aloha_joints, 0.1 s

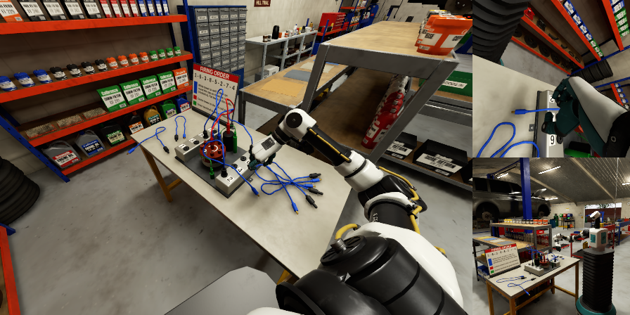R joints 14 65 111 101 -85 -65, 410 -350 178, 17 2 -99, 6 100 3, 19, tips 17 23 107, 17 70 108, 6 44 74, -10 40 66, -21 39 60. Torso joints 365. Base. Head -30 42. Camera 76 -47 652, 62 -37 -69, -50 -87 1
[0.244, 1.129, 1.938, 1.770, -1.492, -1.131, 0.19, 0.017, 0.023, 0.107, 0.017, 0.070, 0.108, 0.006, 0.044, 0.074, -0.010, 0.040, 0.066, -0.021, 0.039, 0.060, 0.365, 0.000, 0.000, 0.000, -0.523, 0.735]

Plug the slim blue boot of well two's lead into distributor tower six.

[0.193, 1.075, 1.931, 1.710, -1.506, -1.247, 0.20, 0.016, 0.023, 0.106, 0.017, 0.071, 0.108, 0.006, 0.044, 0.075, -0.010, 0.040, 0.066, -0.021, 0.039, 0.060, 0.365, 0.000, 0.000, 0.000, -0.522, 0.735]
